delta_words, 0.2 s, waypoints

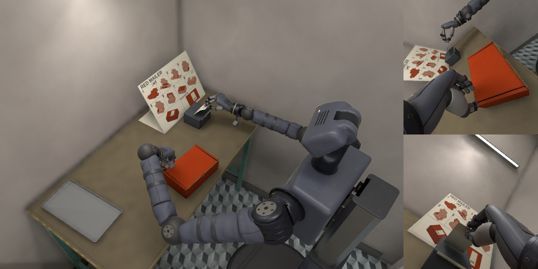R 52 1040 1198, -78 53 34, -48 -85 21, 0, tips 15 39 124, 21 50 125, 4 50 125, -12 46 121, -28 49 109. L -129 1071 815, -3 100 2, -51 0 -86, 27, tips 15 -26 124, 21 -68 125, 4 -68 125, -12 -69 122, -27 -70 109. Base. Camera 2019, 2 73 69, 100 -2 0

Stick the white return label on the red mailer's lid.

R left 6 up 14 near 22 cw 1 tipright 1t501507498i499495498m500498498r500500500l500500500 L right 0 tipaway 0 close 1t500500500m500500500l500500500 B500500500
